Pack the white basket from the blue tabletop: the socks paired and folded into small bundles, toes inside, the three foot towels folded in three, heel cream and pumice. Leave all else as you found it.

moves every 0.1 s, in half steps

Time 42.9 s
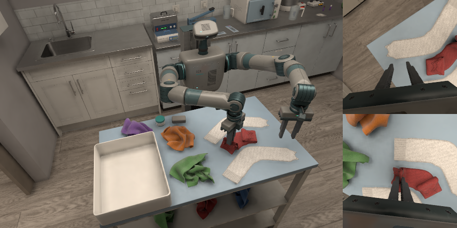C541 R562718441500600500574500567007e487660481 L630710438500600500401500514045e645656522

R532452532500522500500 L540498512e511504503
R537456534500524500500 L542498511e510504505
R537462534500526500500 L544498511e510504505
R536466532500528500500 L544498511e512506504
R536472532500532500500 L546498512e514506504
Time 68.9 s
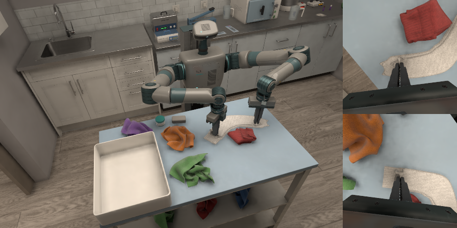C541 R547727464501600501565499576003e463663483 L609728484500600501401500514004e671655541

hold
hold
R498500501500500500510 L500500500500500500509
R497498499 L504500501
R494498494500500500509 L508500499500500500511
R491496492 L511498501
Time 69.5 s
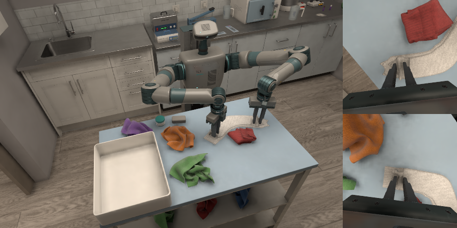C541 R546727464501600501565499576022e463663483 L610728484500600501401500514023e672655541

R491498491500500500509 L513498500500500500509
R491500491 L513498500
R491500491500500500510 L515500499500500500509
R489500491 L515502499
R489500491500500500509 L513502502500500500509
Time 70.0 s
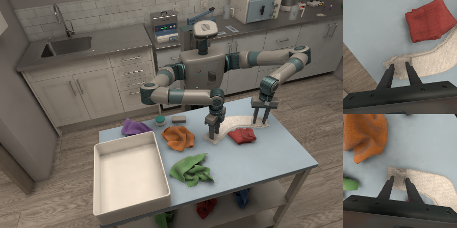C541 R544727462501600501565499576051e462664483 L612728484500600501401499514050e673656542

R489500491 L513502502
R491500491 L513500500
R494500494
L506500500
R498500501
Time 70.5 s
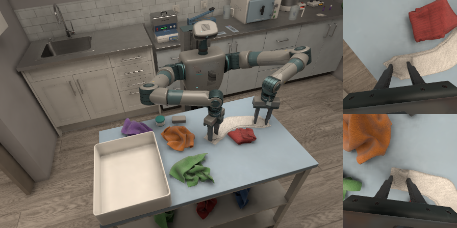C541 R543728460501600501565499576050e461664483 L614728484499600501401499514050e674657543

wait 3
L499502503
L499504503
hold
L501504502
L501506502
hold
hold
L499504503500500500495
L497504503
L494506502500500500490
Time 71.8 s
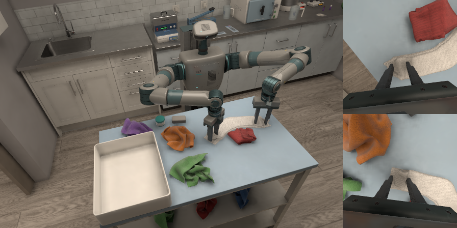C541 R543728460501600501565499576050e461664483 L614728484499600501401499514045e675657543

L492506503
L491504503500500500494
L489504504
L489506504500500500494
L489506504
